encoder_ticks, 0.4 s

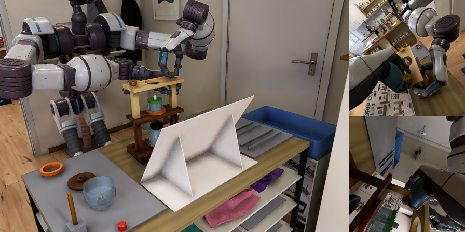R joints 110 28 -98 127 -1 -66 10, 680 130 248, 96 -8 -25, 8 100 0, 18, tips 21 38 152, 30 75 154, 6 76 155. L joints 101 44 -53 100 105 -87 -35, 687 129 329, 1 0 -100, -1 100 0, 21, tips 22 -38 153, 34 -80 154, 9 -78 154. Torso joints 448. Base. Camera 1548 -568 588, -72 58 -38, 64 77 -3
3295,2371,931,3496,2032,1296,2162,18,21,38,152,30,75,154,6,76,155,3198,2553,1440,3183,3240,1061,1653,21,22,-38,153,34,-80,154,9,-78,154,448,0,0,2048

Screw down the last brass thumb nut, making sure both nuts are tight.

3295,2370,930,3496,2032,1296,2161,3,25,71,139,29,51,145,7,64,150,3202,2558,1435,3188,3236,1069,1680,24,21,-37,153,34,-82,154,9,-79,154,448,0,0,2048
